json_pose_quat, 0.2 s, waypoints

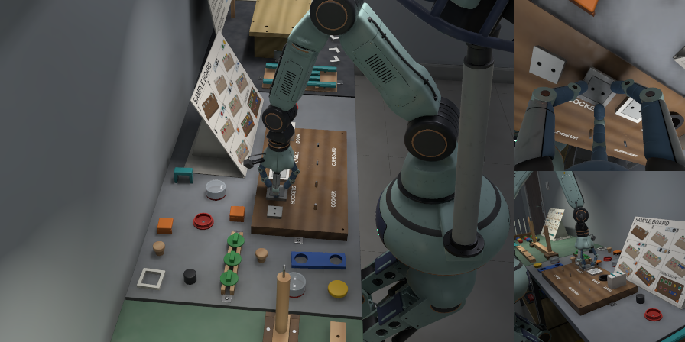R 338 -88 803, 0 0 -100, -1 -100 0, 40, tips 0 -28 146, 24 14 145, -24 14 145. Base. Camera 263 1241 1982, 8 -76 -64, -99 -10 0
{"arm": {"position": [0.338, -0.088, 0.803], "rotation": [0.000, -1.000, 0.003, -0.001], "gripper": 0.040, "thumb": [0.000, -0.028, 0.146], "index": [0.024, 0.014, 0.145], "middle": [-0.024, 0.014, 0.145]}, "base": [0.000, 0.000, 0.000]}

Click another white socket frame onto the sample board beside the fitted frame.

{"arm": {"rotation": [-0.001, -1.000, 0.003, 0.000], "gripper": 0.023, "thumb": [0.000, -0.022, 0.144], "index": [0.015, 0.008, 0.143], "middle": [-0.015, 0.009, 0.143]}}
